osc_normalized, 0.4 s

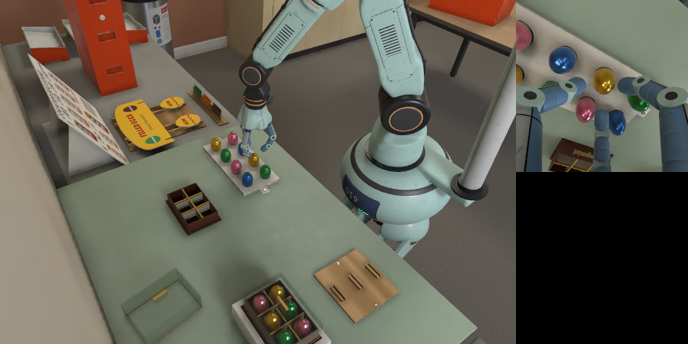R 259 -244 72, 1 0 -100, 1 100 0, 41, tips 0 -29 147, 25 14 146, -25 14 147. Base. Camera 759 506 800, -42 -61 -68, -84 55 3

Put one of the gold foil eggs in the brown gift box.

[-0.001, 0.024, -0.117, 0.000, 0.000, 0.000, 0.76, 0.000, 0.084, 0.000, -0.066, -0.038, 0.000, 0.072, -0.039, 0.000, 0.000, 0.000, 0.000]
